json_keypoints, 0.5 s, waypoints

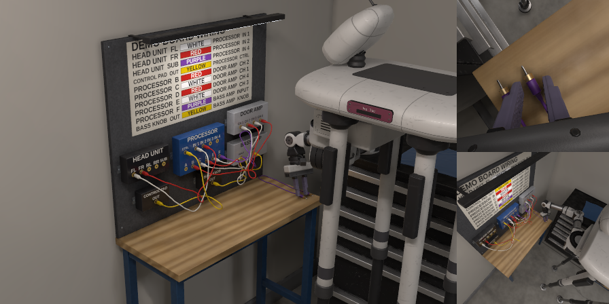R 594 -331 23, -33 13 -93, 36 93 0, 26. Camera -781 1483 1117, 65 -66 -38, -71 -71 0
{"arm": {"points": [633.8, -346.7, 134.7, 585.3, -352.7, 22.6, 602.0, -309.5, 22.7]}}

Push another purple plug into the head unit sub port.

{"arm": {"points": [633.8, -346.6, 124.8, 585.5, -352.6, 12.7, 602.1, -309.4, 12.7]}}
